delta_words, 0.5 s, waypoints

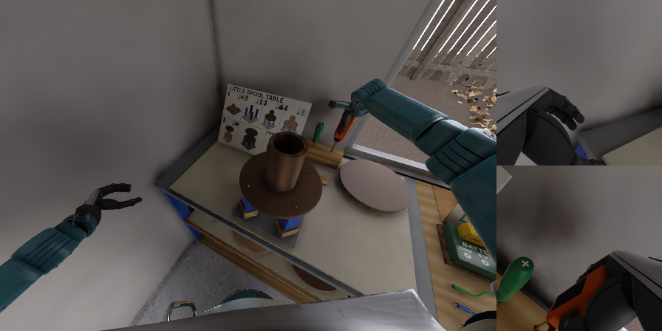R 392 414 578, 2 100 3, 50 -4 87, 35, tips 14 21 124, 21 71 125, 3 72 125. L -383 466 293, 52 57 64, 78 0 -63, 57, tips 15 -11 124, 21 -83 125, 4 -83 125. Base. Head -6 48. Camera 622, 0 75 67, 100 0 0

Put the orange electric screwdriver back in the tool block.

R right 1 down 35 near 1 tipaway 0 close 13t500505499i500496500m500498500 L right 0 tipaway 0t500500500i500501500m500500500 E501500
